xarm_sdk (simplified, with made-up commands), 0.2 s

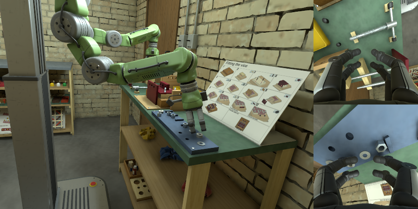R 486 -443 877, 30 -17 -94, 50 87 0, 32, tips 18 -24 130, 18 24 131, -18 23 130, -18 -24 130. L 559 315 998, 0 0 -100, -94 34 0, 24, tips 18 20 147, 18 -20 147, -18 -20 147, -18 20 146. Base. Camera 92 -975 1153, 37 88 -29, 93 -36 8
right.set_servo_cartesian([486.4, -442.6, 877.1, 179.8, 19.9, 149.8])
right.set_gripper_position(214)
right.move_thumb(17.9, -23.9, 130.2)
right.move_index(18.4, 24.0, 130.8)
right.move_middle(-18.4, 23.2, 130.1)
right.move_ring(-18.4, -23.7, 130.4)
left.set_servo_cartesian([559.2, 315.0, 997.7, 179.9, -0.2, -109.9])
left.set_gripper_position(159)
left.move_thumb(18.5, 20.0, 146.7)
left.move_index(18.4, -19.5, 146.7)
left.move_middle(-18.4, -19.8, 146.6)
left.move_ring(-18.4, 19.6, 146.4)
base.move(0.0, 0.0, 0.0)

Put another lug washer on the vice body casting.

right.set_servo_cartesian([486.3, -443.2, 870.8, 179.8, 20.0, 149.9])
right.set_gripper_position(213)
right.move_thumb(17.9, -23.8, 130.2)
right.move_index(18.4, 23.8, 130.0)
right.move_middle(-18.4, 23.3, 130.0)
right.move_ring(-18.4, -23.8, 130.3)
left.set_servo_cartesian([559.3, 314.9, 997.7, 180.0, -0.2, -109.8])
left.set_gripper_position(161)
left.move_index(18.4, -19.9, 146.8)
left.move_middle(-18.4, -19.6, 146.8)
left.move_ring(-18.4, 19.6, 146.8)
base.move(-0.2, -0.1, 0.0)
